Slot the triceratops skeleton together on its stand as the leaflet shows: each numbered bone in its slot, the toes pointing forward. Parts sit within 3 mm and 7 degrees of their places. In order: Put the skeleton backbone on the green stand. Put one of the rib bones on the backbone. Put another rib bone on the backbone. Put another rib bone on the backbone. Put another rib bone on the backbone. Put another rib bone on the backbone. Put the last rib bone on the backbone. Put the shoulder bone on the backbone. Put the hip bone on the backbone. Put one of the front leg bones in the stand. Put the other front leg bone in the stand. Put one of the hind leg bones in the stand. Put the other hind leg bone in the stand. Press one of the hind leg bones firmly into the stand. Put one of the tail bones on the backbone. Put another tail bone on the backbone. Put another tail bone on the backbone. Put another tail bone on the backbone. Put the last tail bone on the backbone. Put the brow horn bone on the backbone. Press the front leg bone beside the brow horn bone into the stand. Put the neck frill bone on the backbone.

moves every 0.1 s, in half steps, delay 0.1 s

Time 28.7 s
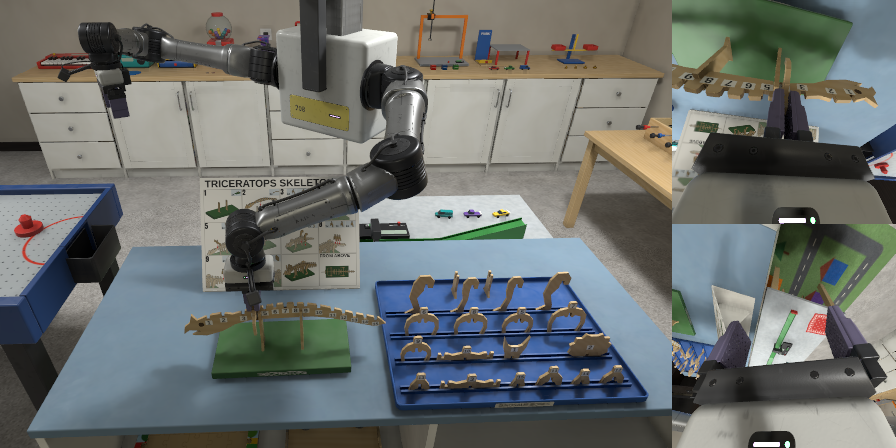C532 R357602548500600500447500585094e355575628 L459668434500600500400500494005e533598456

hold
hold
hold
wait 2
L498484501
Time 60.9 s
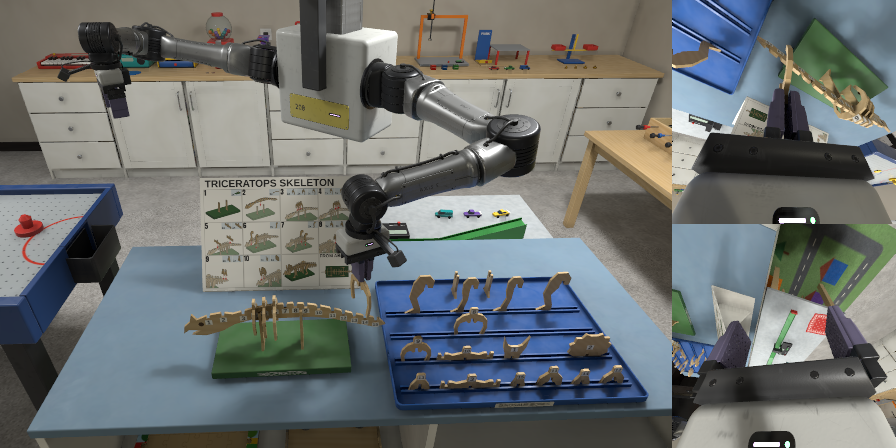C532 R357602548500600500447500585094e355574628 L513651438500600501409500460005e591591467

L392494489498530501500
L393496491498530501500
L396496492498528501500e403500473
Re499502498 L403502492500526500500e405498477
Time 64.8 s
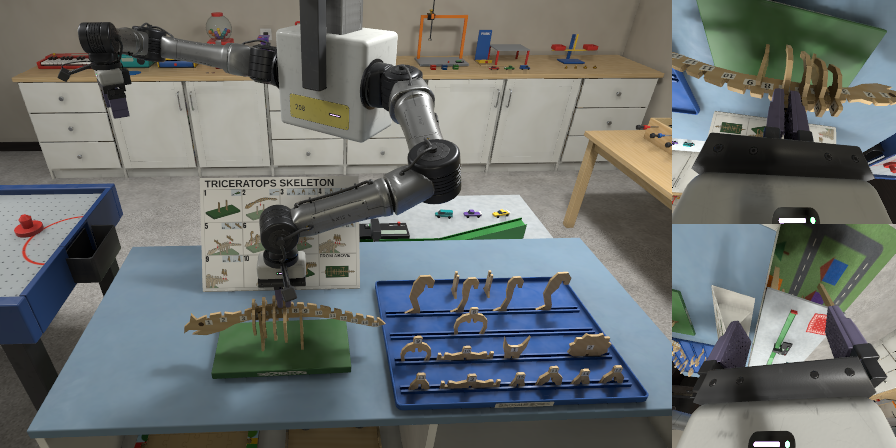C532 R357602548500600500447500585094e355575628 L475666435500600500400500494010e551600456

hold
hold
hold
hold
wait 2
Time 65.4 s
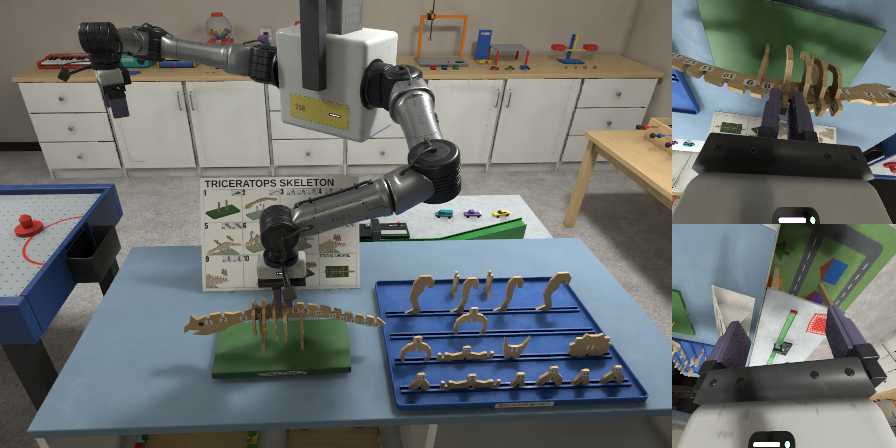C532 R357602548500600500447500585094e355575628 L475666435500600500400500494013e551600456

L500484500
L503468501500498500500
L514448500500494500500
L532442502500486500511
L561462507500474500500
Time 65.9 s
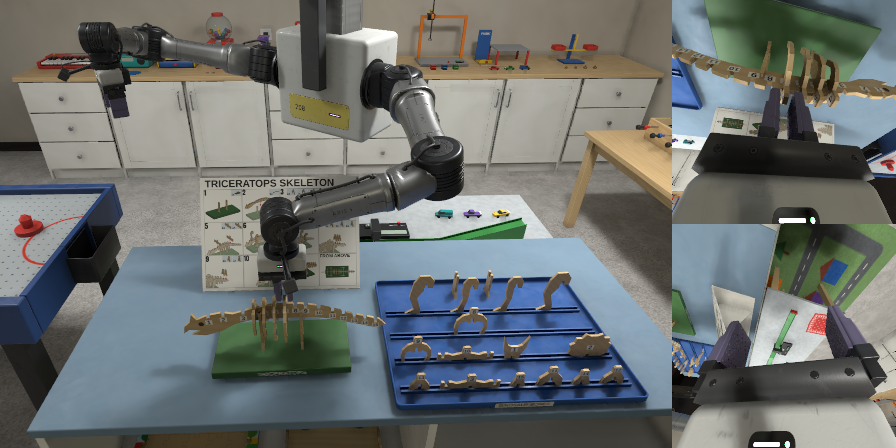C532 R356602548500600500447500585094e355575628 L476660435500600500400500493013e553597456

L586490510500464500500
L602510512500458500500
L602512512500458500500
L601512510502458499500e593492532
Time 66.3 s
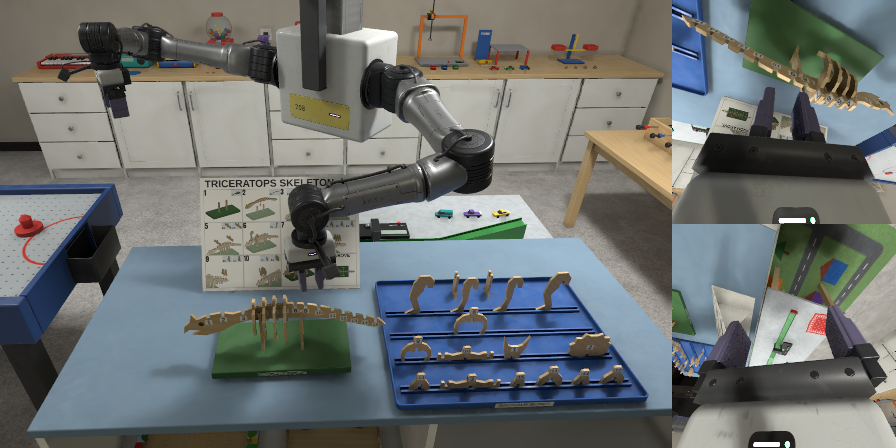C532 R357602548500600500447500585094e355575628 L492656436500600500405500470024e569595459

L601514510502458499500e588490535
L601514510500456500500
L602514512500458500500
L601512510500458500500
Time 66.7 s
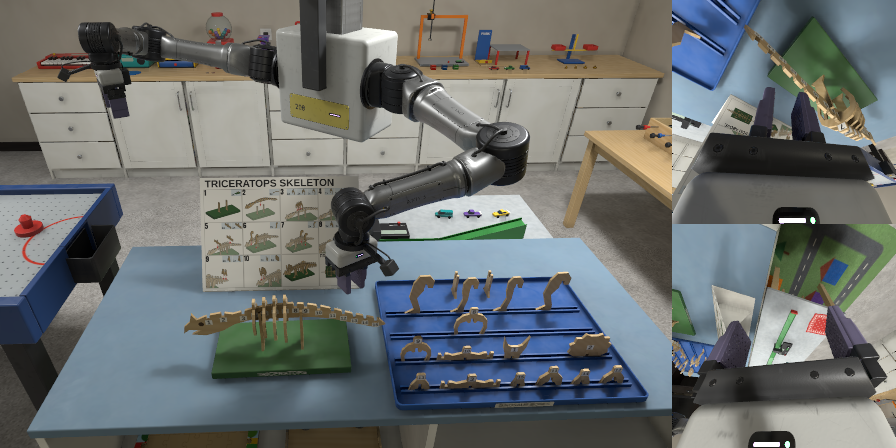C532 R357602548500600500447500585094e355575628 L513659438500600500418500442024e588594466

L601512510502458499500
L602512512502458499500
L602512512500458500500
L601514510500458500500
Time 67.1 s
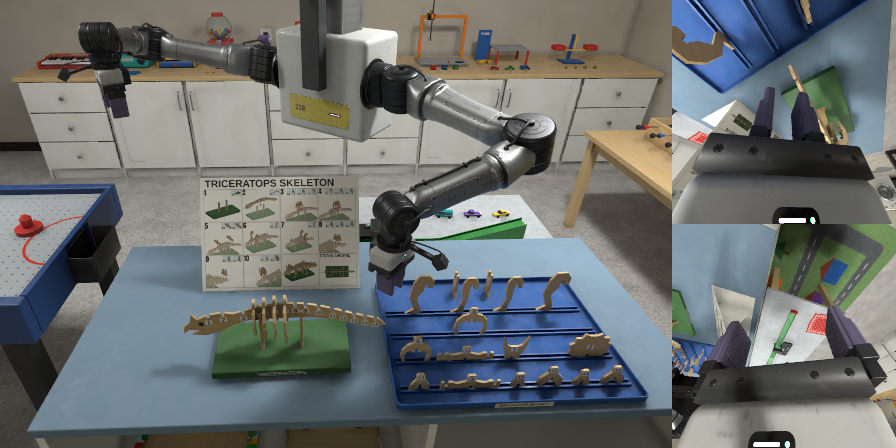C532 R357602548500600500447500585094e355575628 L534661441500600500439500420024e604593476

L601514510500456500500
L601512510500456500500
L600512513500458500500
L602512512500458500500
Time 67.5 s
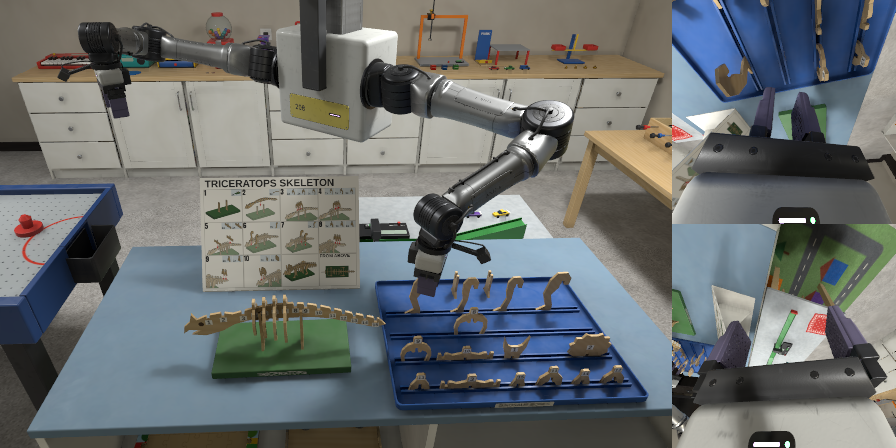C532 R357602548500600500447500585094e355575628 L555664443500600500467500406024e617590489

L599514511502458499500
L590520508502462499500
L572528507499470498500e520496532
L545538505499482498500
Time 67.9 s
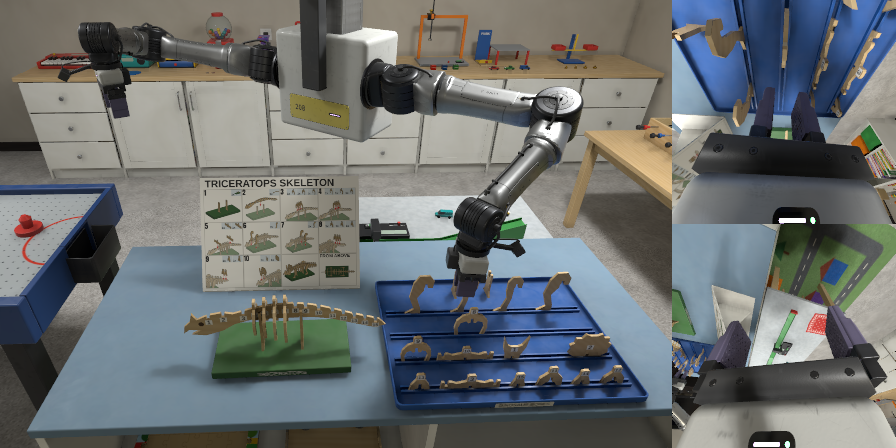C532 R357602548500600500447500585094e355575628 L575667445500600501496501400024e625586500

L522542505500490500500
L506536501
L502526499
hold
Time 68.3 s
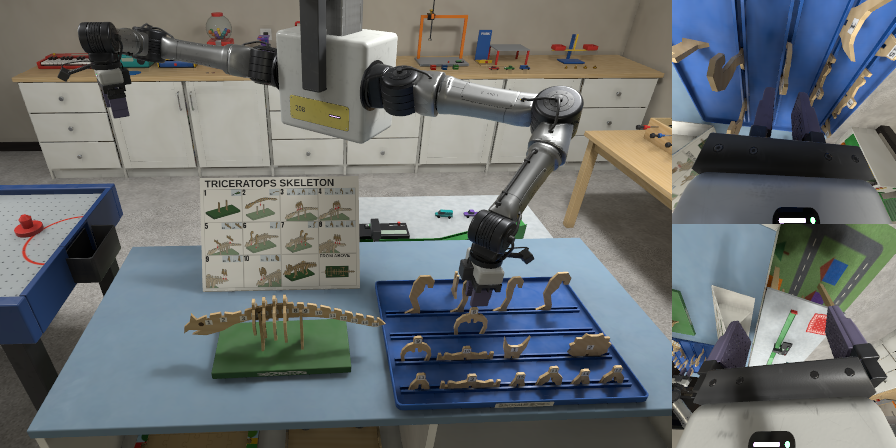C532 R357602548500600500447500585094e355575628 L582675446500600500505500400024e625587501

hold
L500500500
hold
L500502500
L500510500
L500520500
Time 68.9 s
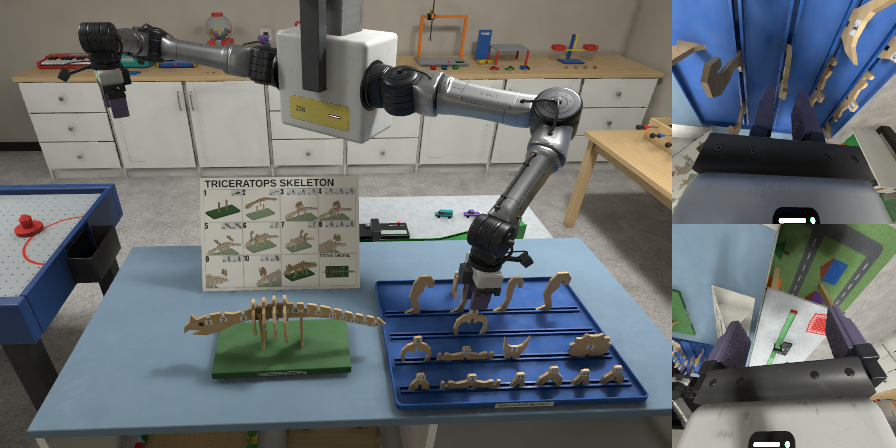C532 R357602548500600500447500585094e355575628 L582677446500600500505500400024e625587500

L500528500
L500528500
L498522501
L500514500
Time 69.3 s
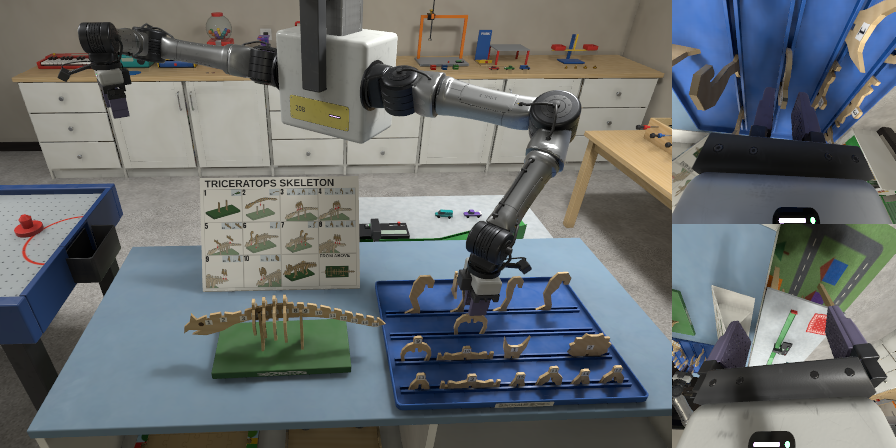C532 R357602548500600500447500585094e355575628 L582682446500600500505500400024e623588498

L500508500
hold
L500500500
L500498500500500500476
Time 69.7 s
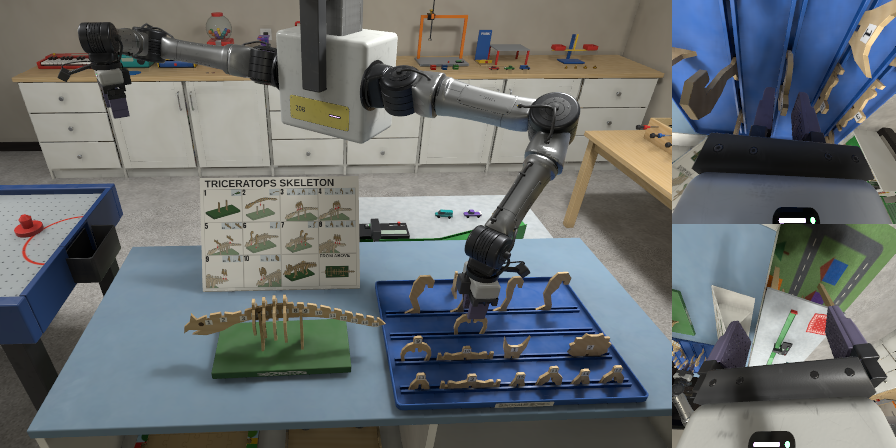C532 R357602548500600500447500585094e355575628 L581684446500600500505500400024e623589497

hold
hold
hold
hold
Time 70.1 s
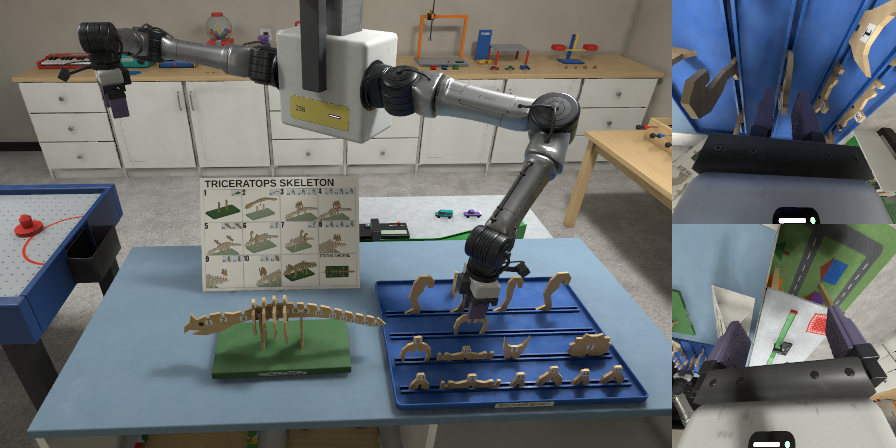C532 R357602548500600500447500585094e355575628 L581684446500600500505500400022e623589497

hold
hold
hold
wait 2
L500484500
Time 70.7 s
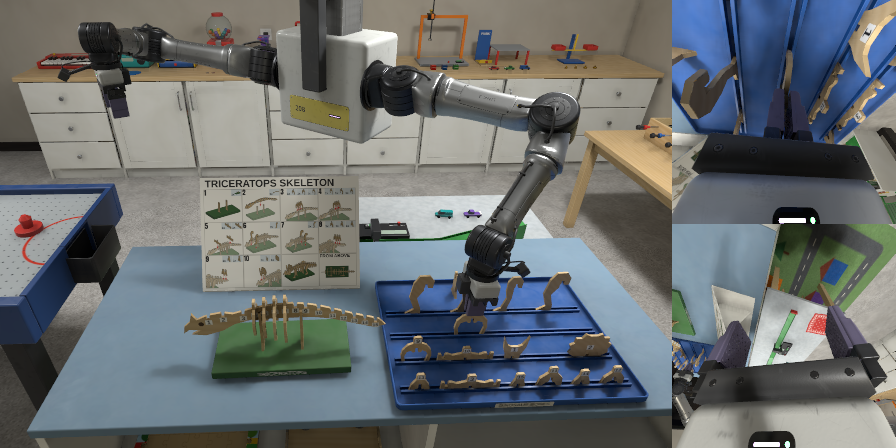C532 R357602548500600500447500585094e355575628 L582684446500600500505500400005e623589497

L497464499500502500500
L482444497500508500500
L459438495500518500500
L431448491500530500500
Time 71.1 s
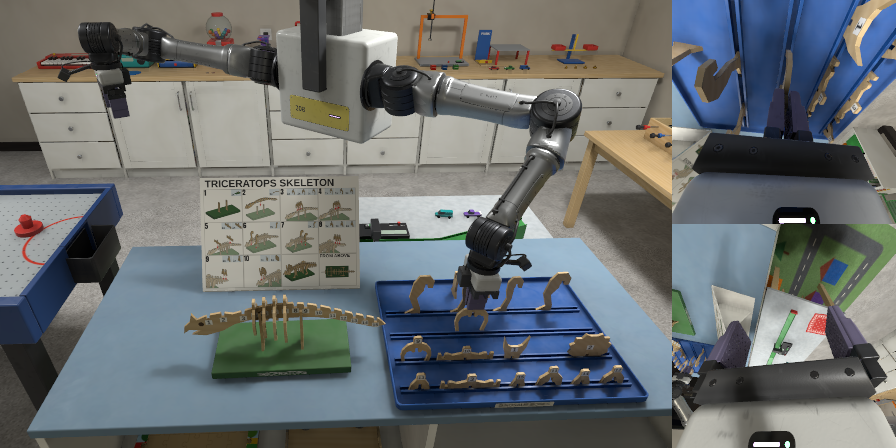C532 R357602548500600500447500585094e355575628 L580677445500600500503500400005e624587499

L408464489500540500500
L395474487500546500500
L394476488500548500500e456516445
L397476489500546500500e450512439
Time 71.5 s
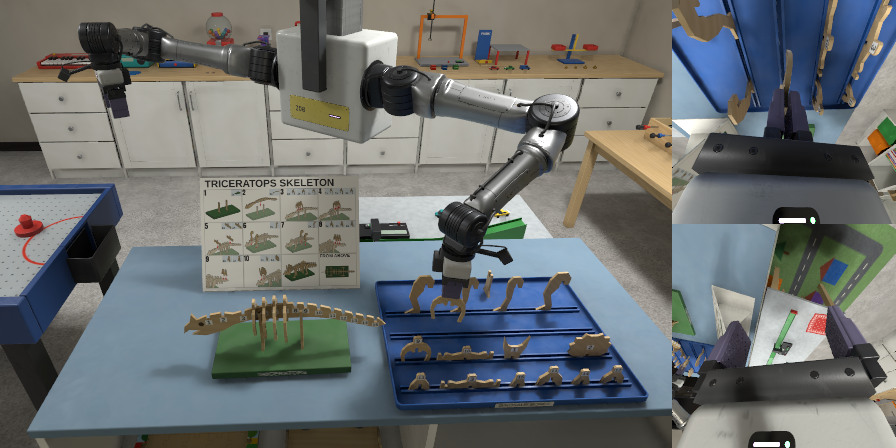C532 R357602548500600500447500585094e355575628 L563668443500600500477500403005e620590493

L397476489500546500500e445508438
L395478487500546500500
L395476487500546500500
L397476489501546502500
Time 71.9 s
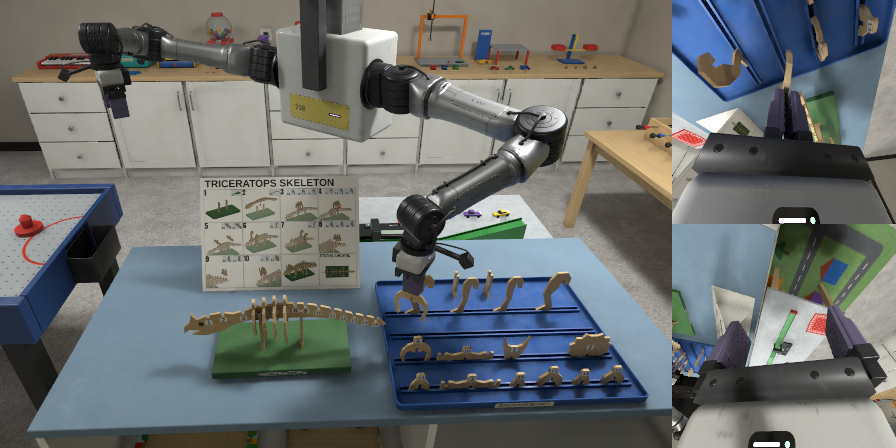C532 R357602548500600500447500585094e355575628 L541663441500600500446500416005e608592480

L397476489501546502500
L397476489500546500500
L395476487500546500500
L395476487498546501500
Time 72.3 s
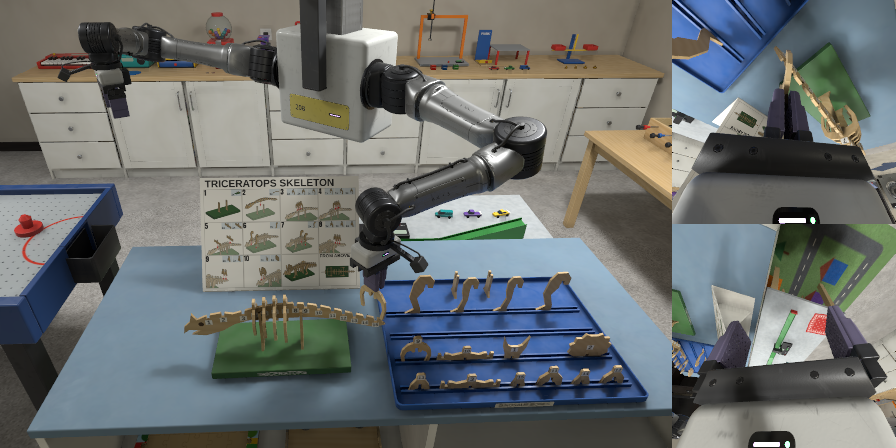C532 R357602548500600500447500585094e355575628 L520658439500600500421500438005e593593469

L397476489500546500500e414494460
L397476489500546500500e406492462
L398476488500546500500e407494468
L407486490498542501500e414498476
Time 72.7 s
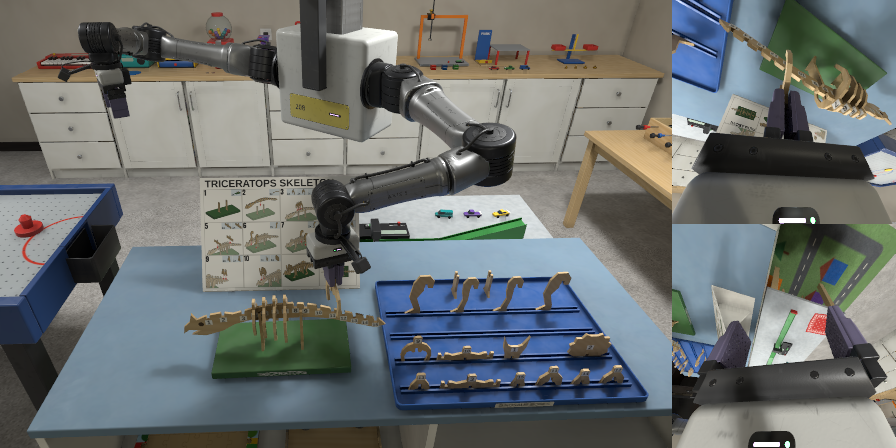C532 R357602548500600500447500585094e355575628 L498653437500600500405500468005e575593460

L419496491498534501500
L447520495500522500500
L475538497500512500500
L494540499
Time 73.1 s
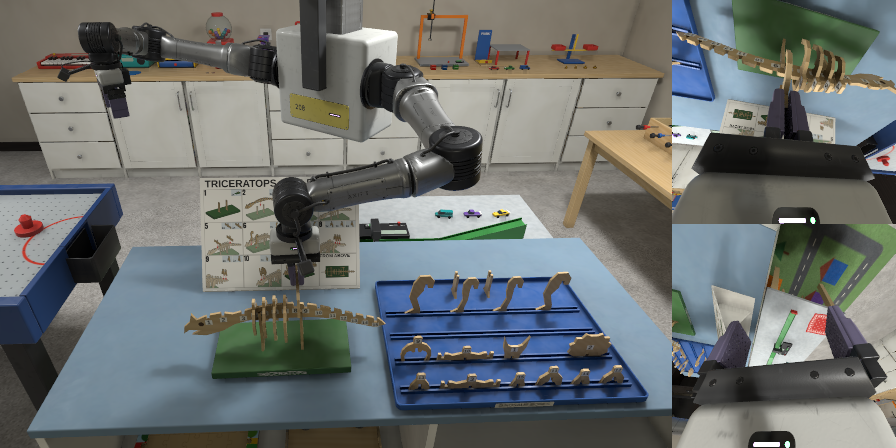C532 R356602548500600500447500585094e355575628 L482653435500600500400500492005e559593457

L498528501
L500514500
hold
hold
